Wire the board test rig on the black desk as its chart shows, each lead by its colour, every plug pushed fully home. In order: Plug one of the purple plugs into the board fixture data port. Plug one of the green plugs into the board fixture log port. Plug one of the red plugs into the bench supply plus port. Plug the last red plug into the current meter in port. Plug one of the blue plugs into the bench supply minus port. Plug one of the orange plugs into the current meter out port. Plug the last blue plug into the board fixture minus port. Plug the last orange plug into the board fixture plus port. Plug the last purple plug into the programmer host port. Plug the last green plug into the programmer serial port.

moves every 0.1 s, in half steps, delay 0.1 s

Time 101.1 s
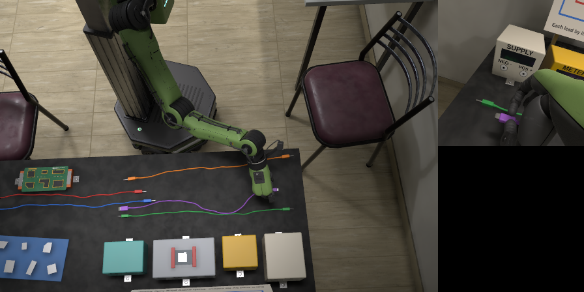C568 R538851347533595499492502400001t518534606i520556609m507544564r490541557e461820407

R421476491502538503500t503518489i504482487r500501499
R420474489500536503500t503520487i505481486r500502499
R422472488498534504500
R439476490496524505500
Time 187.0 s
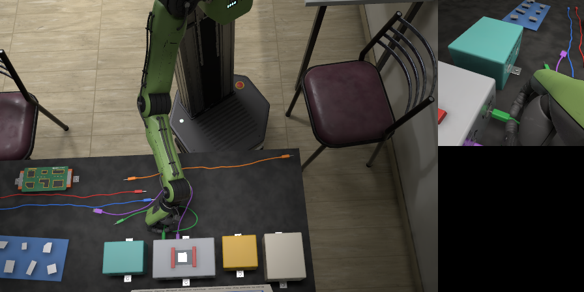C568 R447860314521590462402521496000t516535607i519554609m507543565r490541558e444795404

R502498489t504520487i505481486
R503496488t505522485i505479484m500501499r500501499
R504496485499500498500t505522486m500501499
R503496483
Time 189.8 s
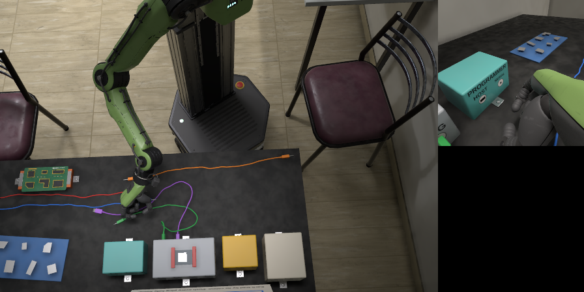C568 R427851327526582449408504461011t518529606i518566607m507544574r490540566e409784423

R441506531502462499500
R441506528506462498500
R444506529509462496500
R446506527510464493500
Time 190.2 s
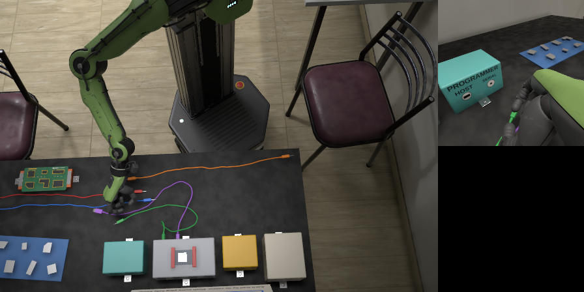C568 R415853333539582459422505437011t518529606i518566607m507544574r490540566e397768425

R452504525508468494500
R470502517505480496500
hold
hold
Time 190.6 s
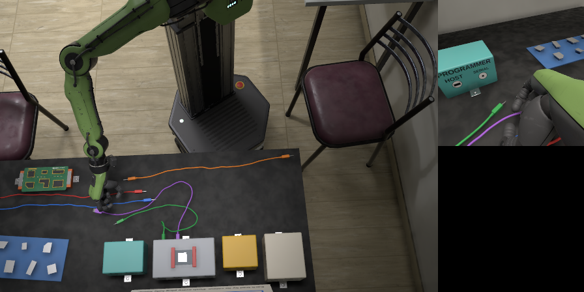C568 R406854339549583473438511422011t518529606i518566607m507544574r490540566e393761423

R502498499
hold
hold
R492490506504496499500
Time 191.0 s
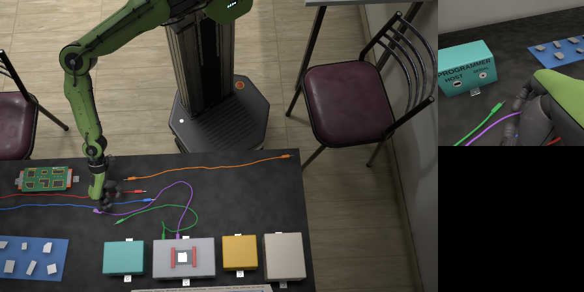C568 R406853339549583473438512422011t518529606i518566607m507544574r490540566e393760423

R483484510508492497500
R469494515506488495500
R461508524502486493500
R462510523499488496500
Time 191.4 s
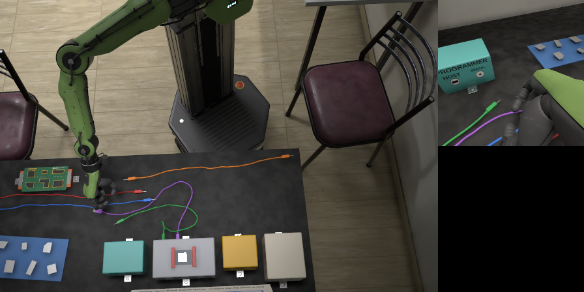C568 R401852341553582479444516419011t518529606i518566607m507544574r490540566e392756421

R473506517499492498500
R486502508
hold
hold
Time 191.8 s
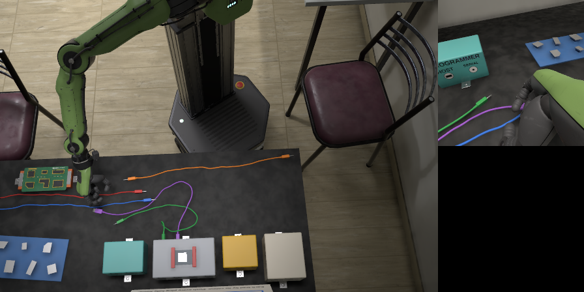C568 R396853344555581482448516416011t518529606i518566607m507544574r490540566e393759424

B500500501
B496500510
B489500526
R503500500 B482499545
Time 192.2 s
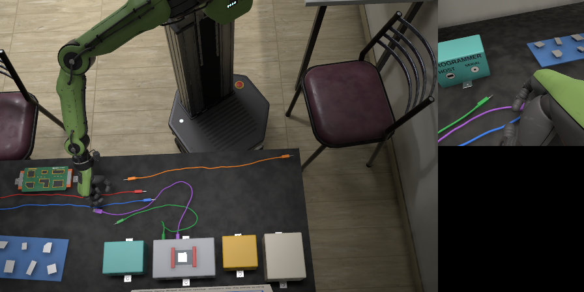C568 R400854343556581483450517415011t518529606i518566607m507544574r490540566e393759422

R504498502499500498500 B477499559
B474498566
B474498565
B478499558
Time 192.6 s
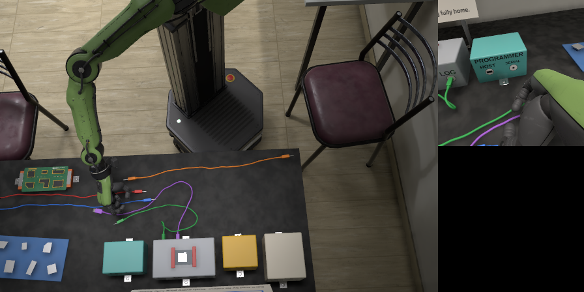C568 R419853338558581492464517408011t518529606i518566607m507544574r490540566e399759416

B483499542
B490500525
R499500498
R497500500
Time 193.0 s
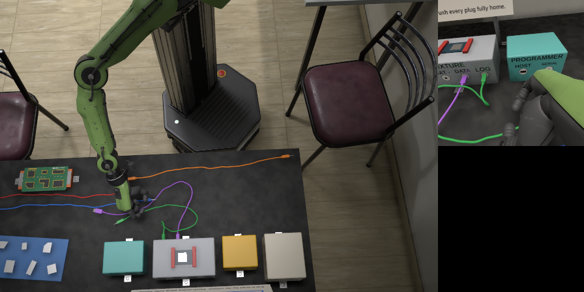C568 R432853335559581498475517405011t518529606i518566607m507544574r490540566e405759410

hold
hold
hold
hold
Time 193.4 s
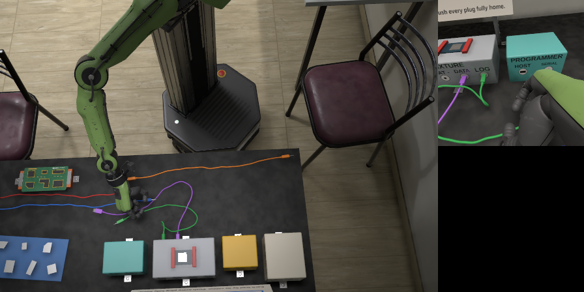C568 R431853335559581498474517405011t518529606i518566607m507544574r490540566e405759410

hold
hold
R498498507503498500500t499491500i499508500
R493498515506494501500t497486505i497517506
R491496519507492500500t497483513i497522517
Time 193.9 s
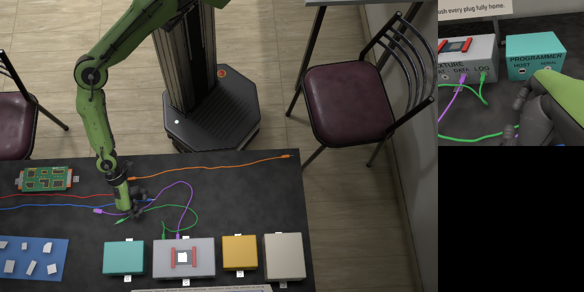C568 R431853336558581500475518405018t517524606i517570608m507544574r490540566e405759410

R489496518509492499500t498481517i498518516
R485494521509490499500t500486512
R483492525509486499500t502493505i501502502
R483490527509484499500t501498501
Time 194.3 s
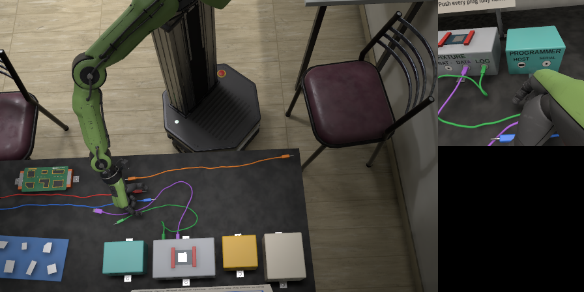C568 R428852341559580510483525404050t516502624i515592625m507544574r490540566e404755409

R482488530508484497500
R481488531508484497500t499499500
R481490531508484497500
R481492531508484497500
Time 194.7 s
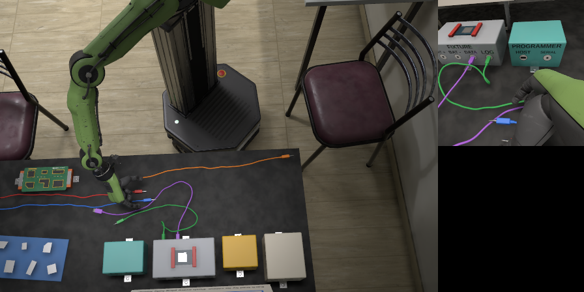C568 R424850348558578522495530405051t515502625i515592625m507544574r490540566e403752409

R482496530506484498500
R481500531504484502500
R482502530502486503500
R487504522
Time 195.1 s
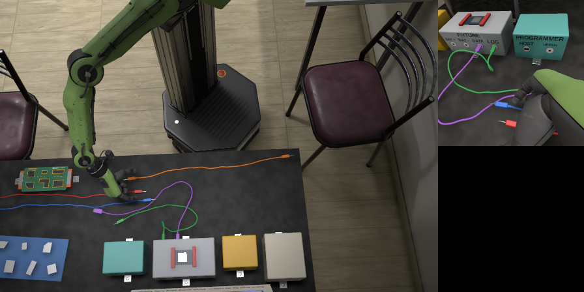C568 R420850354556578530504533406051t515502625i515592625m507544574r490540566e403752409

R492508516498496501500
R495512511497498502500
R499512506495500504500
R500508503
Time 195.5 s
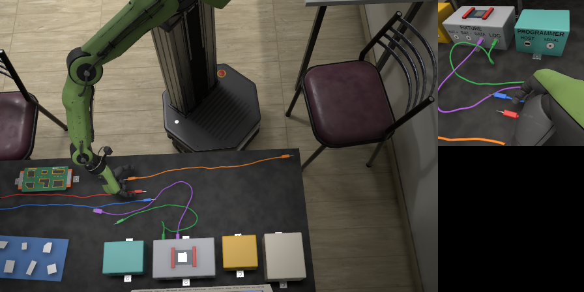C568 R418852357554579530507532405051t515502625i515592625m507544574r490540566e402753411

hold
R500500500
hold
R503502500
R508510504498502504500
R514518505496502505500
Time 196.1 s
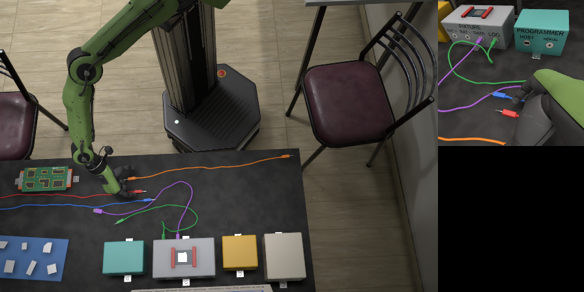C568 R418853357553579529506531405051t515502625i515592625m507544574r490540566e401753411

R511524505493504508500
R508526504492506506500
R502524503492506506500
R501518502492504503500
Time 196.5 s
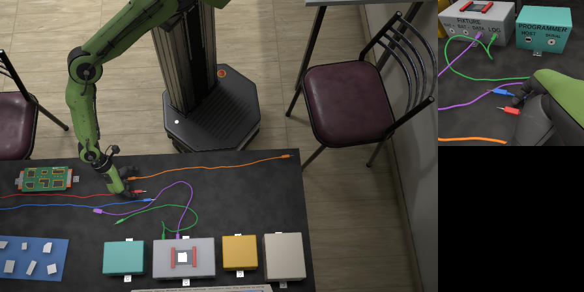C568 R420857358551583524502527404051t515502625i515592625m507544574r490540566e401755413

R499510508497498500500
R496504518499494496500
R494502522501492494500
R495498521501492494500
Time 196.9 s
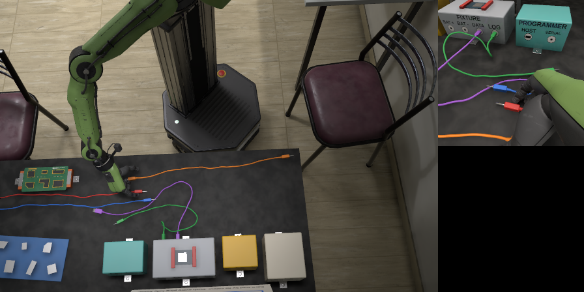C568 R420860360551583522504524403052t515502625i516594625m507544574r490540566e400758416

R495486511505492494500i499498500
R494472502508492494500i499498500
R493468498509492496500
R489472498506494495500
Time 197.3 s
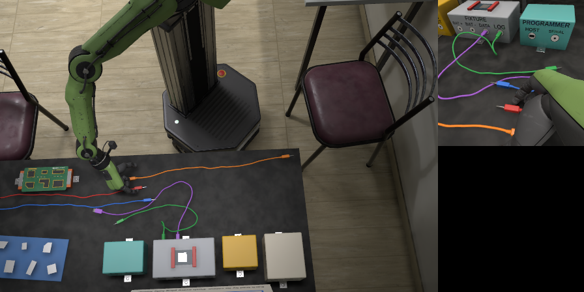C568 R419857361553581527509526404051t515502625i515592625m507544574r490540566e400757416

R493482500503496498500
hold
hold
hold
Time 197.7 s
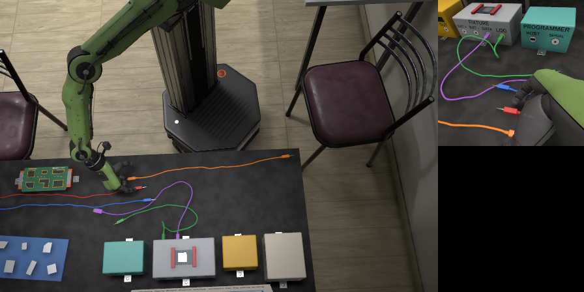C568 R417854361553579532513529405051t515502625i515592625m507544574r490540566e401755414

R495502514500496500500
R489504525500490503500
R486508532499484508500
R489512533494480512500
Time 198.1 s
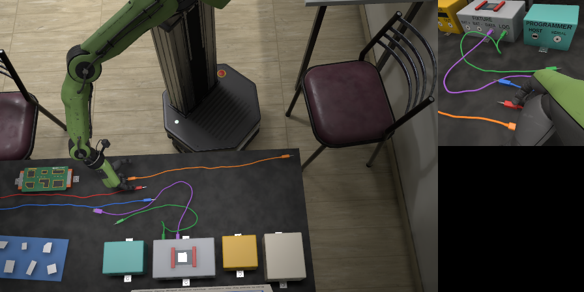C568 R415855366549580535518529406051t515502625i515591625m507544574r490540566e400754414

R492516526492482513500
R495518516491486511500
R498518507491494509500
R500518503494500505500
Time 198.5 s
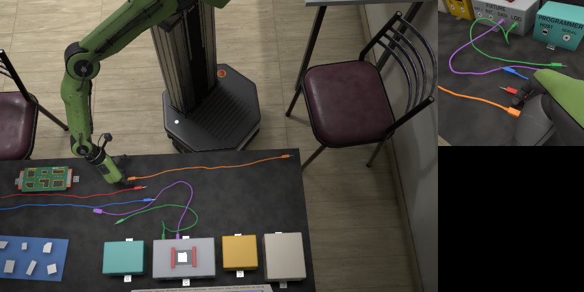C568 R414858369539585534525526407051t515502625i515591625m507544574r490540566e399753416

R499512508498500501500
R497504517500496497500
R494500522502494496500
R492500526502494496500
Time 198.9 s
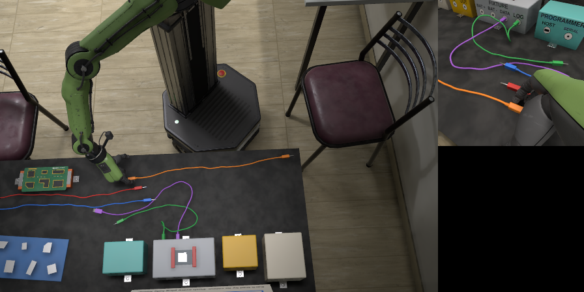C568 R413860371539586533527524407052t515502625i515594625m507544574r490540566e398755417

R493500525502494496500
R495498521502494496500
R494484512506494495500
R490470503508494494500i500497501
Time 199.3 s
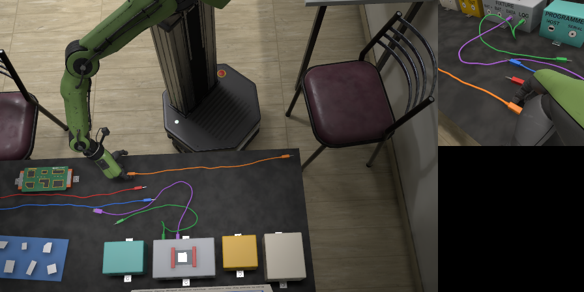C568 R412860375540585535531524408051t515502625i515592625m507544574r490540566e398756419

R482468496506496495500i500499500
R478476497503498498500i500501500
R484486499502498499500
Ri500501500
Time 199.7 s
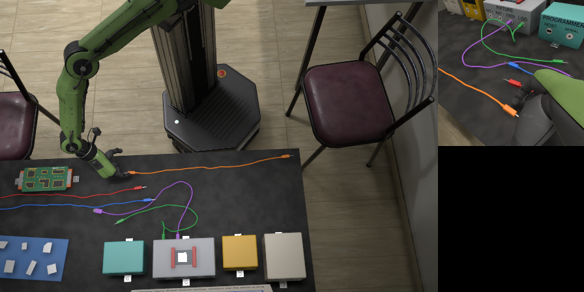C568 R408854375541582540535526410051t515502625i515592626m507544574r490540566e398754417

hold
hold
R506498491498502501500t500503498i500494494
R512498479496502501500t500509492i500489486
R519498471494502499500t500513483i501488483
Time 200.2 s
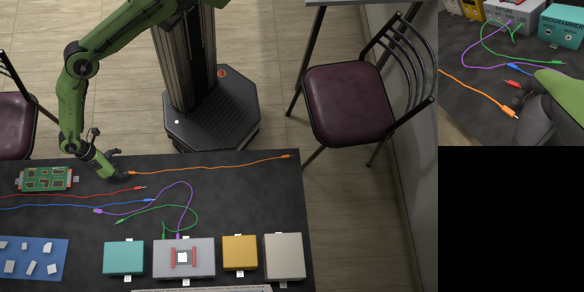C568 R408854373541582540535526410046t515504624i515587622m507544574r490540566e398754417

R521498467493504500500i501490489
R522498466494504502500t501509490i502490495
R524500465493504500500t501510496i501491499
R523502463491504501500t501510499
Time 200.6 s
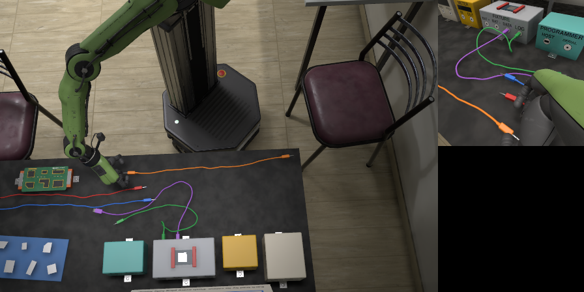C568 R413853367542584535532522408024t516518607i517572608m507544574r490540566e399754415

R520504463490504500500
R520504463490506500500t500501499i501496498m500500499r500501499
R520510466488508501500t500496500i500498500m499500500r500501500
R517520473487510502500t500501500
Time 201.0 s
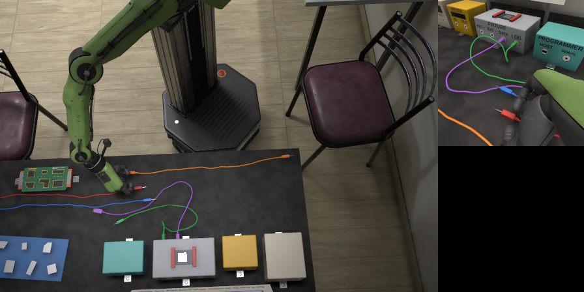C568 R417854359543586527529516406014t517526606i518566607m507544574r490540566e401756414

R513530481485512503500
R507534490485512503500t500508497i501493497m500500498r500500498
R504532495488510504500t501502500i500499500m501500500r500499500
R500530497491508504500t501503499i501496499m501500500r500500499
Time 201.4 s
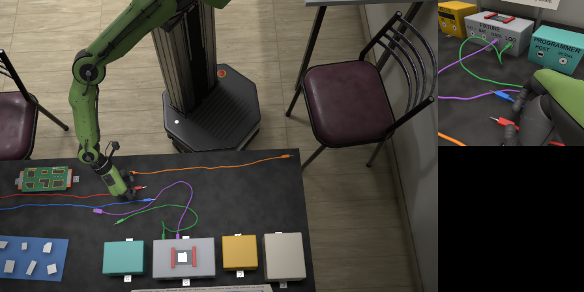C568 R420860355543589515521507402009t517529605i518563606m506543573r490541565e402762416

R502526499491508504500t500498501i499503501m500500501r500500501
R502522499492506503500
R501518502494504502500
R501514502m500500501
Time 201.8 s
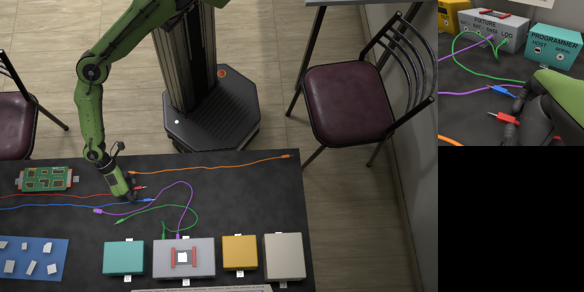C568 R420866354541591508516501401011t517528606i517565607m506543574r490540566e403768420

R500510500498502501500
hold
R497502500500500500500
Rt500500501
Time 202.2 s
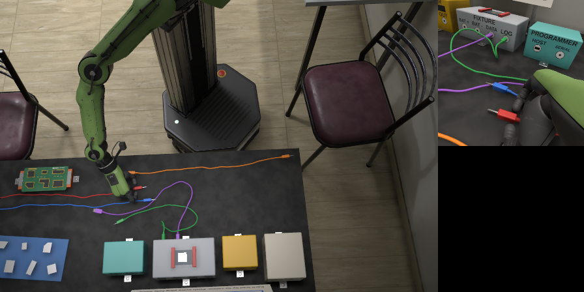C568 R420867354541591506515500401012t517528606i517566607m506543574r490541566e404770421

R500502500
Rt500504501i501496501
Rt500505500
R502502499i501495500
Ri500495500
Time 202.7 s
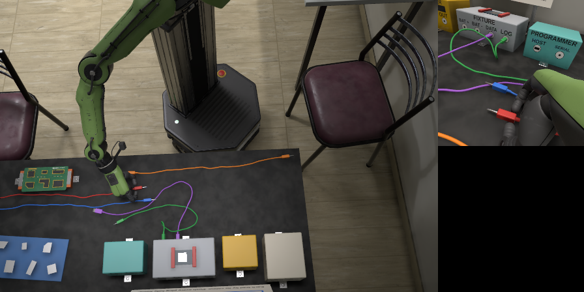C568 R420867354541591506515500401008t518530606i518563608m506543574r490541566e404770421

R500502500500500500500i500495500
R500502500t499502500i500495500
Rt499503500i500495500
Rt500499500i500499500
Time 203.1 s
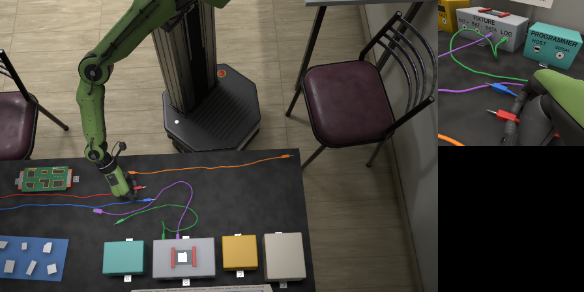C568 R420867354541591506515500401002t518533606i518558608m506543574r490541566e404770421

Rt500506497i501494496m500500498r500500499
Rt502514492i503487491m500500497r500500497
R500500500t502519489i504483488m500500497
R500486497503498498500m500500497r500500497
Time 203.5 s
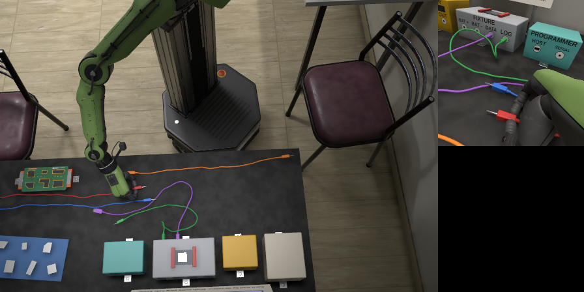C568 R420867354540591506515500401001t518534606i519556607m506543573r490541565e404770421

R502472493508496494500t502518490i504483489m500500497r500500497
R517466483510502493500t501514493i503486492m500500497
R535472470511514492500t500509496i502490495m500500497r500500497
R548486465509526496500m500500497
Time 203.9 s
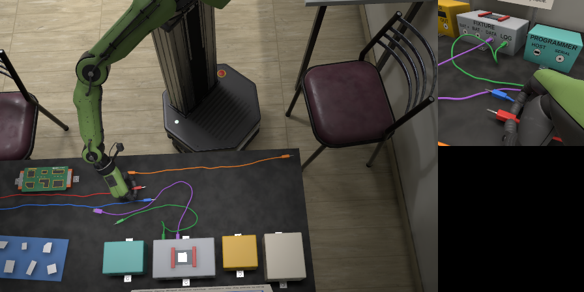C568 R421863352543590510516504401000t518535606i518556608m506543569r490541561e403766418

R557498466504534499500m500500497r500501497
R556506469501538502500t501510495i502490494m500500497r500501497
R554506473498540501500t501512493i502488492
R549502479498540501500t502514492i503486491m500501498r500501499
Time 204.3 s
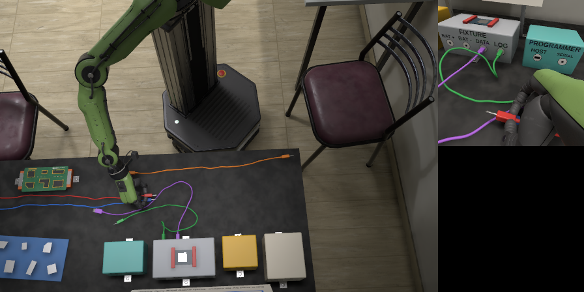C568 R433862344546589502490508401000t518535606i519556608m507543565r490542557e404764415

R547498483497540502500t502516491i502484489
R544492485497540502500t502517490i502483488m500501499r500501499
R541488492496538501500t503520488i505481486
R539484496496538501500
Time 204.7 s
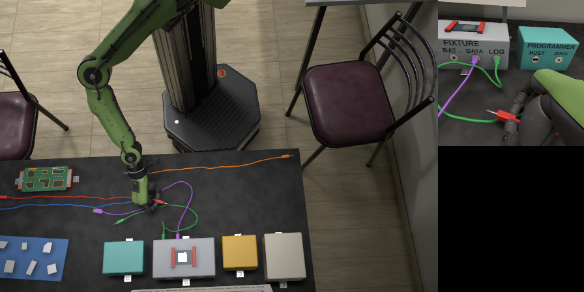C568 R442862340545589489465506406001t518535606i518556608m507544563r490542556e405766415

R536480498494538502500t502518489i504483487
R534474502494538502500t502513492i503486491m500501499r500501500
R533470508494538502500t501510495i502490494
R531464512493538500500t501508496
